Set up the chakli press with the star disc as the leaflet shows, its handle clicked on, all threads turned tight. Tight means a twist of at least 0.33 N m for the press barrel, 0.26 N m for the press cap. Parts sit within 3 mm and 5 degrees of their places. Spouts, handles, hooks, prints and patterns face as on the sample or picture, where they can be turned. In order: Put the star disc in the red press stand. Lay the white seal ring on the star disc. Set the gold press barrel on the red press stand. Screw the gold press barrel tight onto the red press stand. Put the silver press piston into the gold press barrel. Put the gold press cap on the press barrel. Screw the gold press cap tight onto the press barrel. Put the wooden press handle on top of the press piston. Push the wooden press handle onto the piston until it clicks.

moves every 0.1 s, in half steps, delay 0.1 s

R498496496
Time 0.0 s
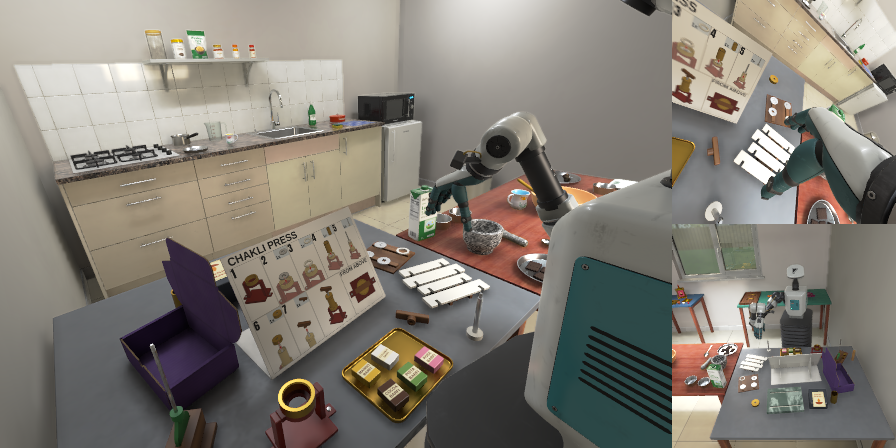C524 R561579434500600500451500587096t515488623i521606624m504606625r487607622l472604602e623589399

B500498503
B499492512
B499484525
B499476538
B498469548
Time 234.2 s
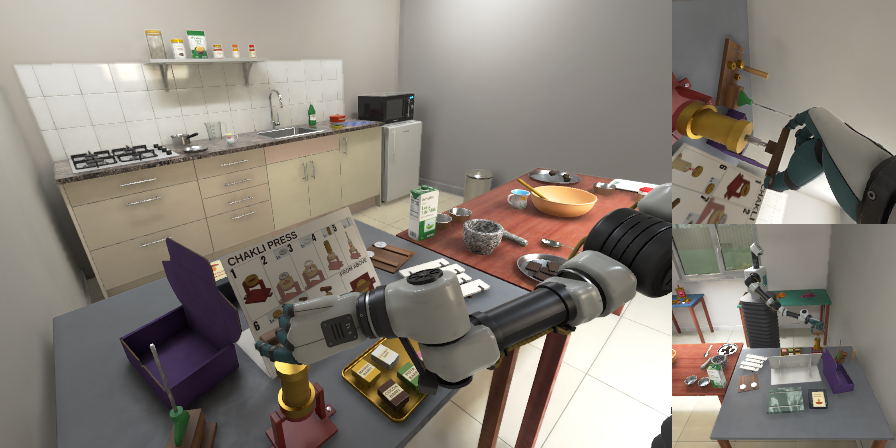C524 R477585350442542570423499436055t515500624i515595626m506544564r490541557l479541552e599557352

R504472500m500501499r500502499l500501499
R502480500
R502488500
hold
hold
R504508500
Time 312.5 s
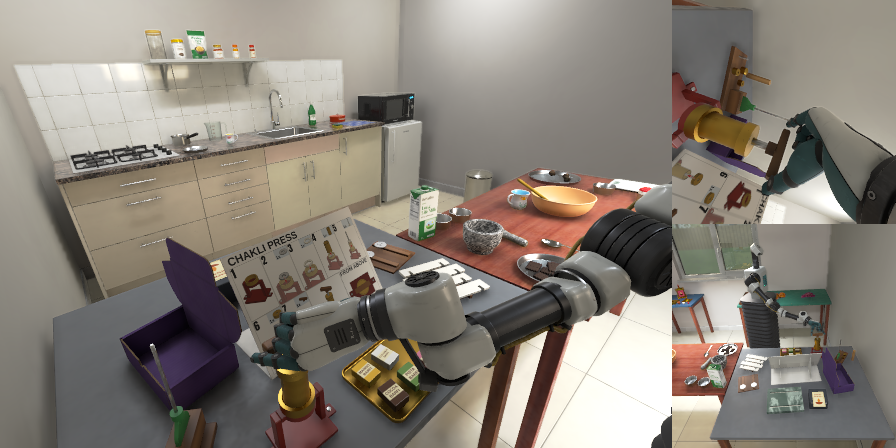C524 R476589350437542565428499431064t515494624i515602625m506544574r490540566l479539560e600558354

Ri500495500
Rt500504500i500495500
Rt500505501i500498501
Rt500513501i500490502m500500498r500500498l500500498
Rt501520501i500481503m500500497r500500497
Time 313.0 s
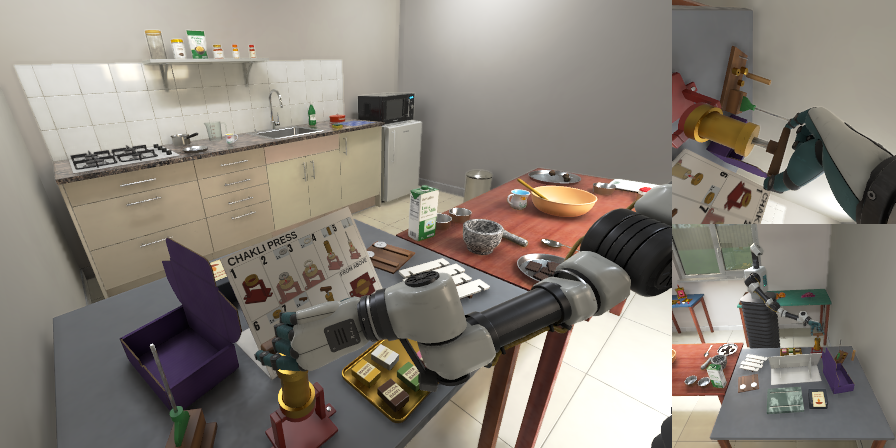C524 R476589351437542565428499431057t515498624i515598625m506544574r490540566l479539560e600558354

Rt501521501i501479502m500500497l501500497
Rt501522500m500500497r500500497l501500497
Rm500500497r500500497
Ri500481501m500500497l500500498
Rm500500497r500500497l500500498
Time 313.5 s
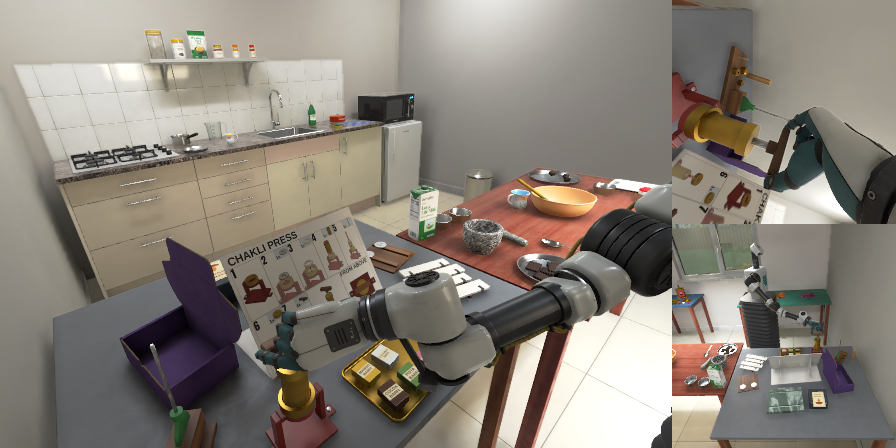C524 R476589350437542565428499431055t515499625i516595626m506544569r490540562l479539556e600558354

hold
R502490498m500500497r500500497l500501498
R502484498
R502478498m500500497r499501498l500501498
R504478500
hold
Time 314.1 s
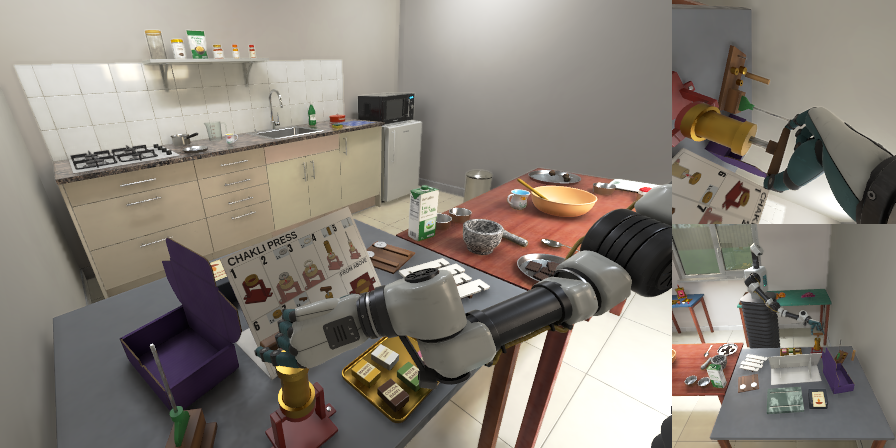C524 R476588351437542565428499431055t515499624i515595626m506544565r490540558l479540553e600558353

R504490498m500501499r500501499l500501499
hold
hold
Rt500523501r500501499
hold
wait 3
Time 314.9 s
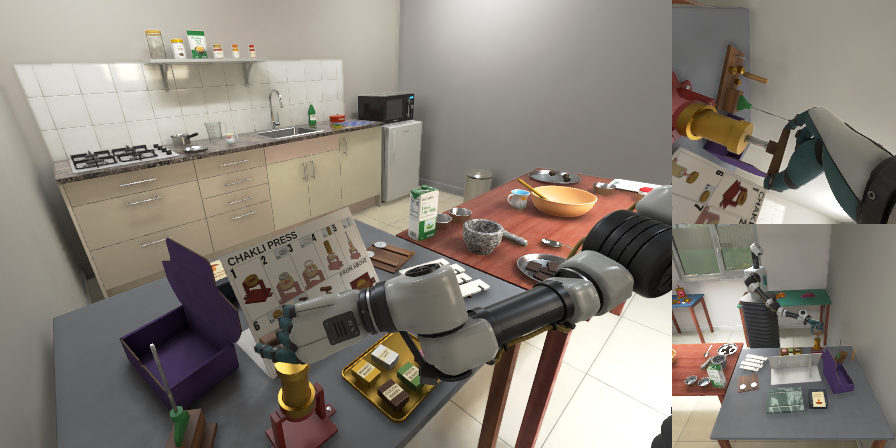C524 R476586350437542565428499431056t515499625i515595626m506545563r490542556l478542551e600558353

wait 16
R504502500
R504508500
R504512500
R502510500
hold
hold
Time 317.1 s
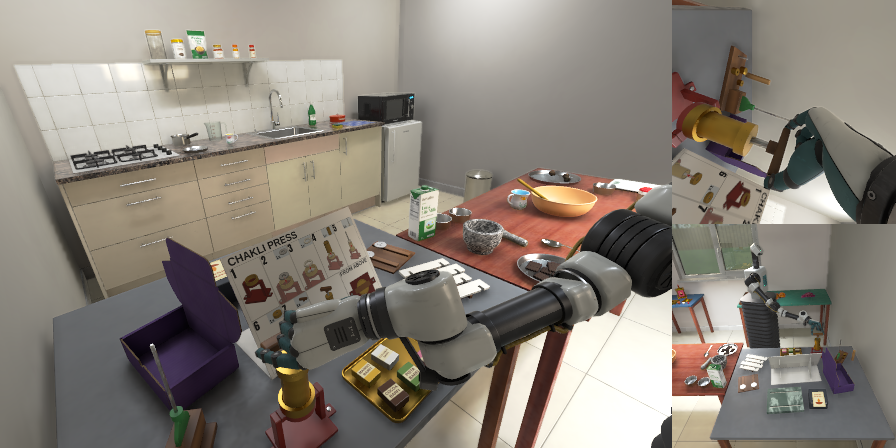C524 R476589350437542565428499431056t515499625i515595626m506545563r490542556l478542551e600558354

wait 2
R504496500t500511501i501491501
Rt500501500i500499500
Rt500498500i500502500
Rt500496500i500504500
Rt500492499i500507499m500499503r500499502l500499501
Rt500492498i500507498m500500506r500497503l500498504
Rt500495499i500504499m500500506r500499506l500499503
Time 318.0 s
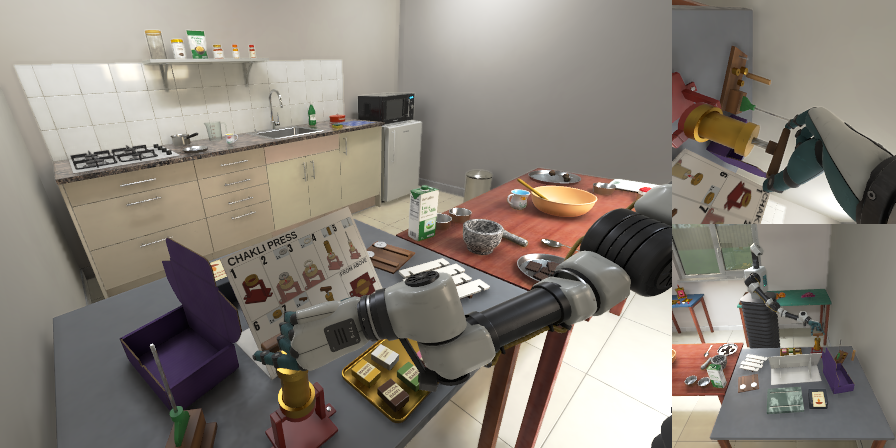C524 R476589351437542565428499431063t515494625i515600625m506544563r490542556l478541551e600558354

Rm500500506r500499504l501499505
Rm500500505r500500503
Rm500499505r500500502l500500503
Rr500500502l500500502
Rr500500502l500500502
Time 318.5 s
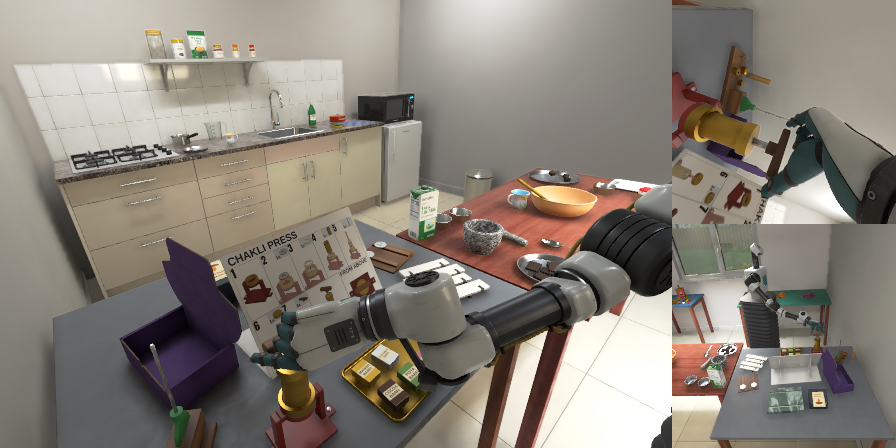C524 R476589351437542565428499431070t515489623i515604624m506544573r490540562l479540557e600558354

Rr500500502
Rr500500502
R504490498r500500502
R506480496
R508468492l500499501
R511458489
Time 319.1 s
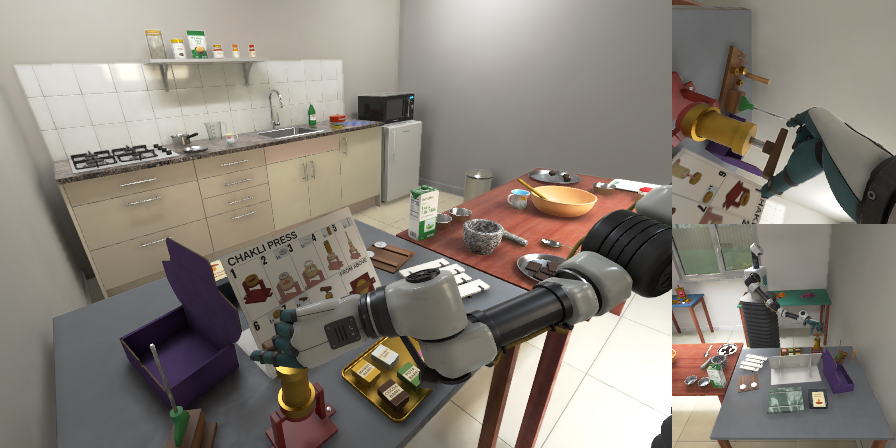C524 R477587350437542565428499431070t515489623i515604624m506543574r490540566l478540559e600559353

R517450485
R525442477
R527444474
R523456479
R515472487
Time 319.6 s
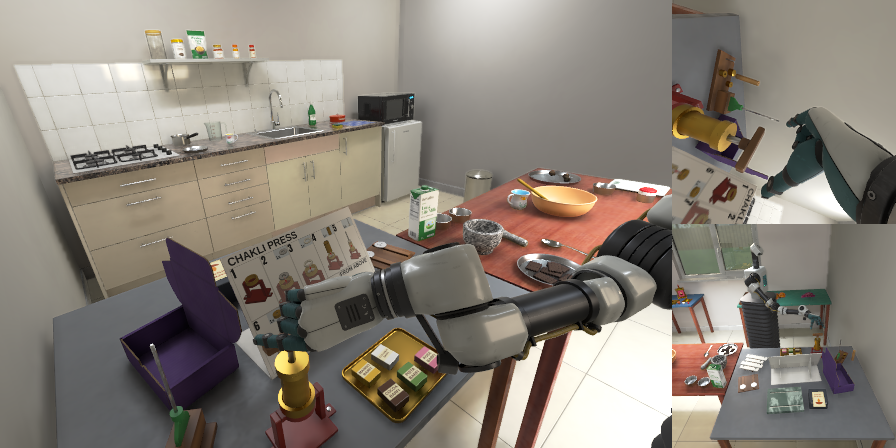C524 R481576346437542565428499431070t515489623i515604624m506543574r490540566l478539560e604561350

hold
R504494498
hold
hold
hold
R508492494504502508500t500504501i500492501
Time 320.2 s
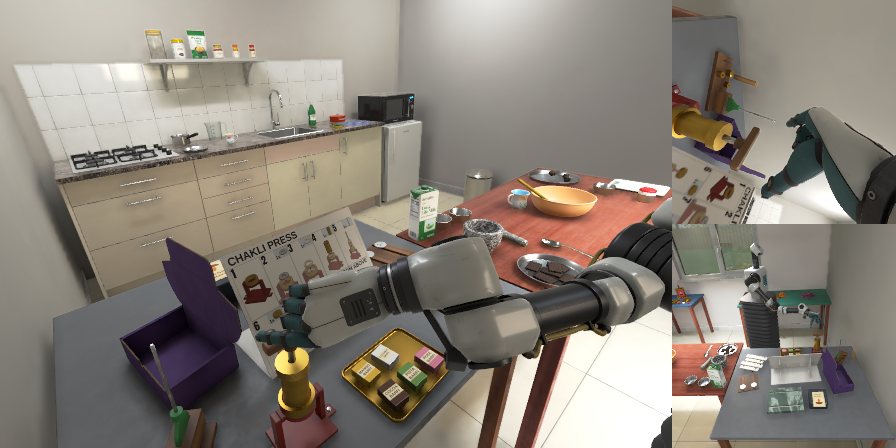C524 R482574345437542565428499431070t515489623i515604624m506543574r490540566l478539560e605562349

R514486491511504515500t500511501i500485501
R523482487517504525500t500514501i500486501
R529478482522506533500t500512500i500488500
R533476478526506539500t500510500i500495500
R533476478528506540500t500504500i500496500
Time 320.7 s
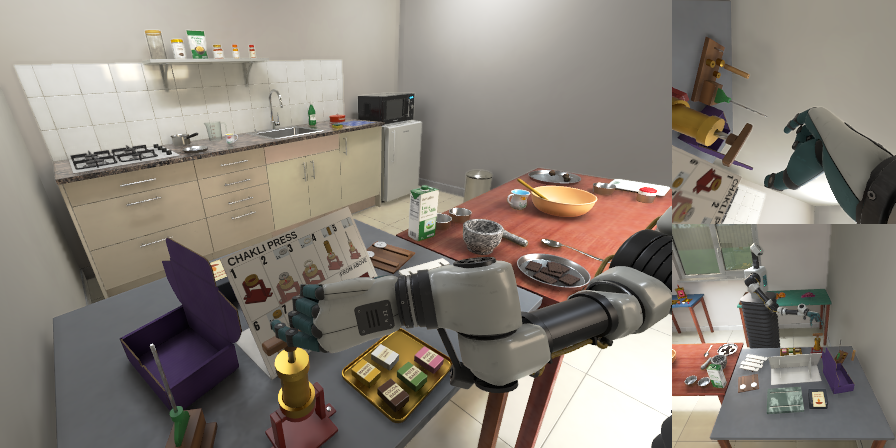C524 R485571343434526571426495433048t515502625i515588626m506543574r490540566l478539560e609565349

R533476478528506540500t500501500i500499500
R535472478530506542500t500508500i500491500m500500499r500500499l501501499
R537470476533508546500t500500499i500499500m500501500r499500500l501500500
R539468474537508552500t500510499i500490499m500500499r500500499l501500499
R538466472537508556500t500499500i500504500m500500501r500500501l500500501
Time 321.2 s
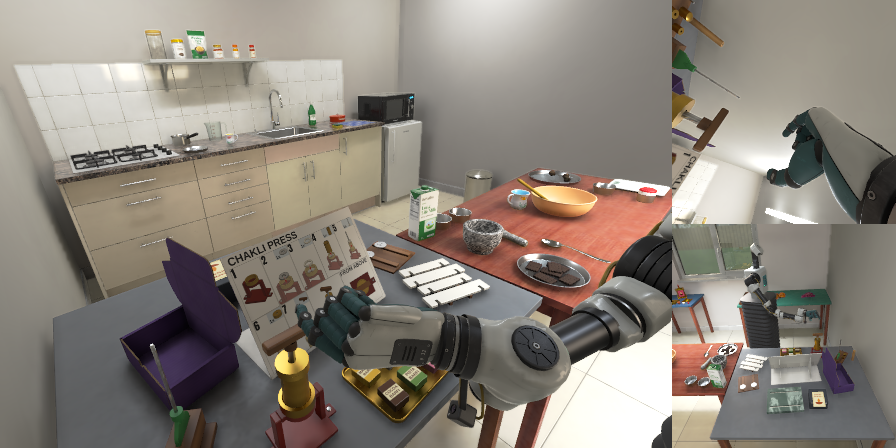C524 R493564338437485576425486435036t515511625i515580626m506543574r490540566l479539559e613568352

R538464472537508556500l500501500
R537464474537508552500l500500501
R531468478531506544500t500498500l500500499
R523476485522504531500l500499500
R516484491513504519500
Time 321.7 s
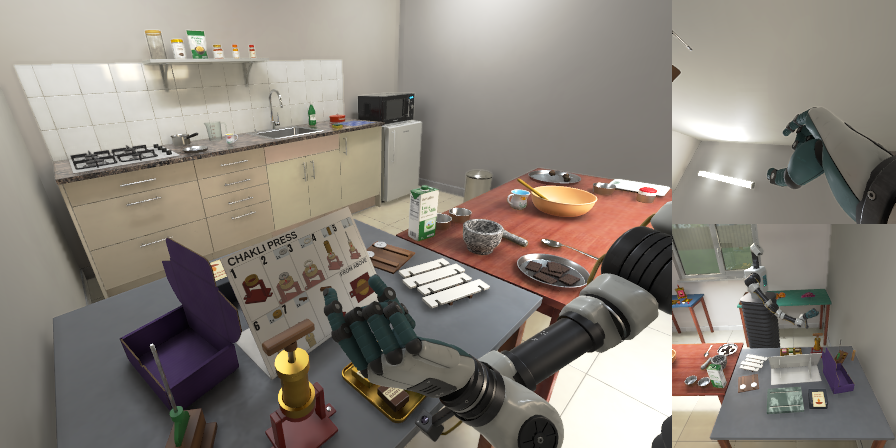C524 R502555331458440568430474433039t515510625i515584626m506543575r490540567l479539560e606564351

hold
hold
hold
hold
R502500500e500504502
R502510500e500514502
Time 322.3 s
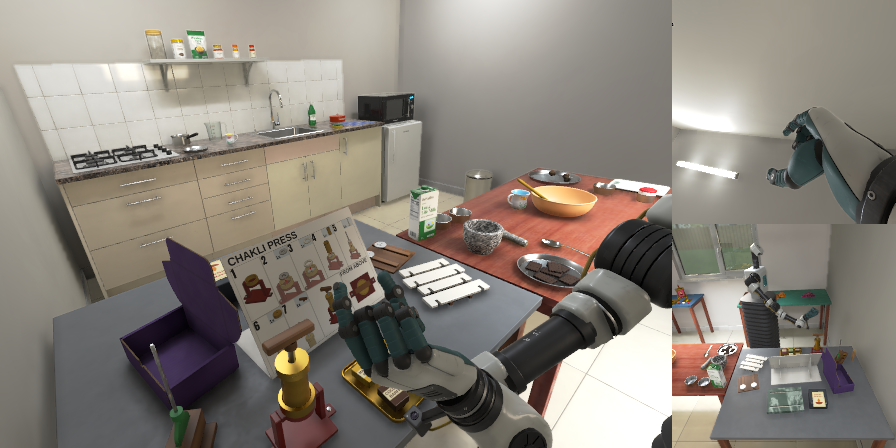C524 R504553330464433565431472433039t515510624i515584626m506543575r490540567l479539560e603561351

R502524500e500528502
R502534498e500540502
R502544498e500548500
R502552498e498550500
R504556498e496550498
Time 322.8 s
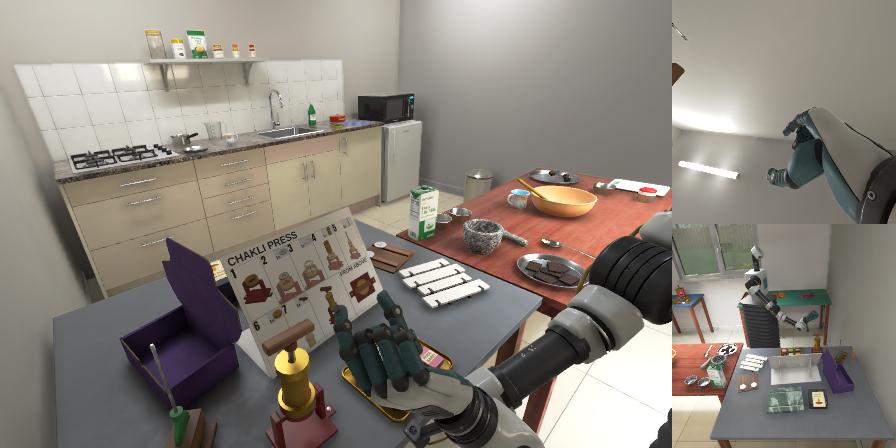C524 R504560330464433565431472433039t515510624i515584626m506543575r490540567l479539560e603568351

R504554498e496550500
R502548498e500552502
R502544500500500500500e502556504
R502544500e504558504
R504544500e504558504
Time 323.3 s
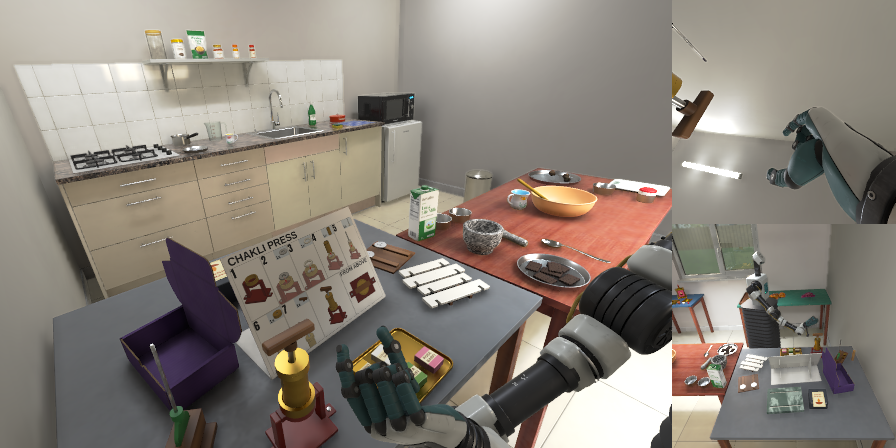C524 R504574330464433565431472433039t515510624i515584626m506543575r490540567l479539560e603581350

R504540498e504558504
R504542498e504558504
R502542498e502558504
R502544500e502558504
R502544500e502560504
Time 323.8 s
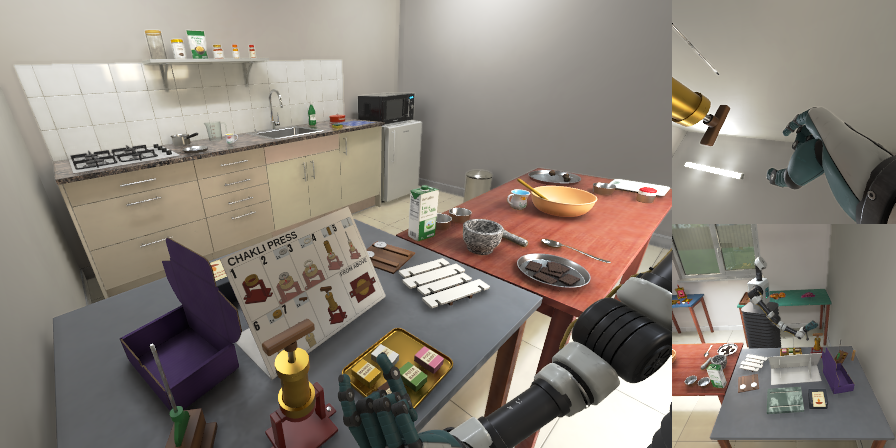C524 R504587330464433565431472433039t515510624i515584626m506543575r490540567l479539560e604595351

R502544500e504560504
R504546498e504562504
R504544498e504562504
R504542498e504562504
R502540500e502560504
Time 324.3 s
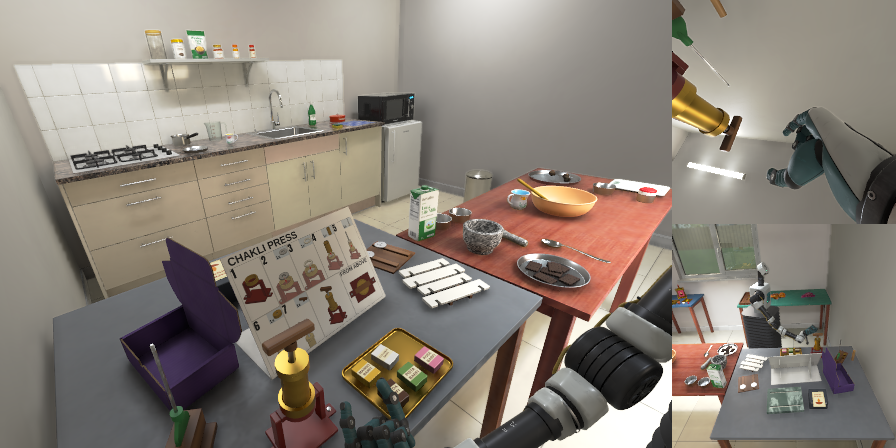C524 R504599330464433565431472433039t515510624i515584626m506543575r490540567l479539560e605611352

R502540500e504562504
R502532500e504564506
R504520500e506554506
R504508500e502532504
hold
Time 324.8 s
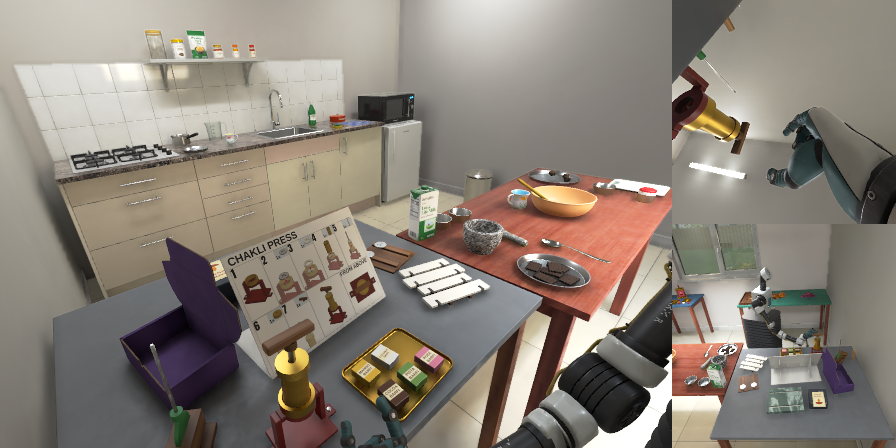C524 R504608330464433565431472433039t515510624i515584626m506543575r490540567l479539560e607626352

hold
hold
R502500498
hold
hold
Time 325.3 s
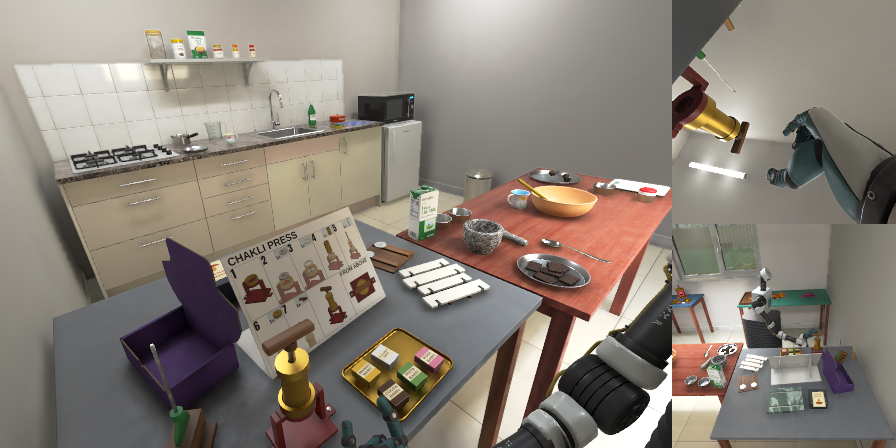C524 R504608330464433565431472433039t515510624i515584626m506543575r490540567l479539560e607627353

hold
hold
hold
hold
hold
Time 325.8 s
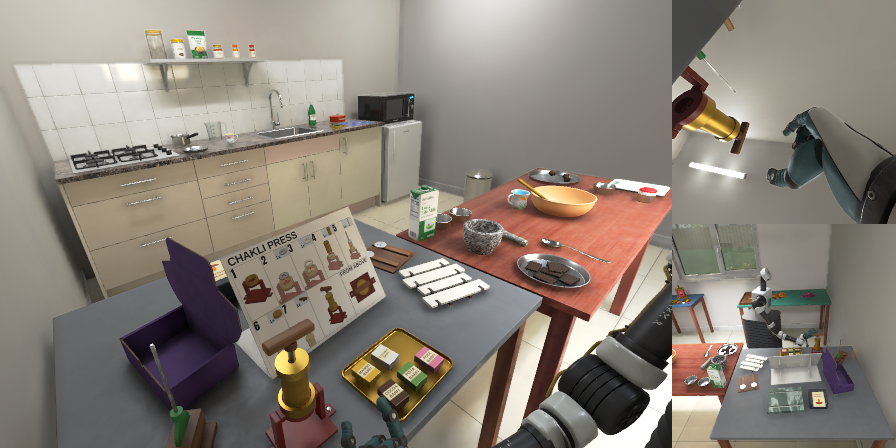C524 R504608330464433565431472433039t515510624i515584626m506543575r490540567l479539560e607627353

hold
hold
hold
hold
hold
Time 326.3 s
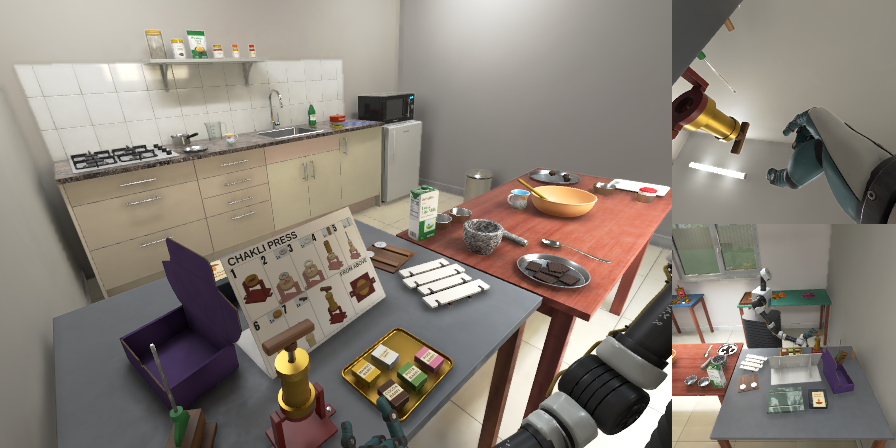C524 R504608330464433565431472433039t515510624i515584626m506543575r490540567l479539560e607627353

done
